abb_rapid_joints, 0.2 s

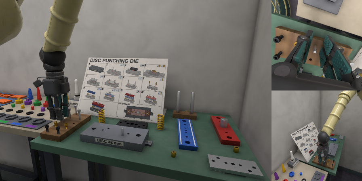R joints 140 14 30 118 -47 -40 -22, 629 -68 857, 0 1 -100, 98 -21 0, 26. Torso joints 521. Base. Camera 21 -429 1114, 97 8 -24, 8 -100 0
MoveAbsJ [139.9,13.8,29.8,117.9,-47.0,-40.3,-22.4], vmax, fine, tool0;
g_MoveTo 25.8;
Set_torso [520.6];
Set_base [0.0,0.0,0.0];

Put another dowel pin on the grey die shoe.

MoveAbsJ [139.5,13.4,29.4,117.9,-47.4,-39.4,-22.1], vmax, fine, tool0;
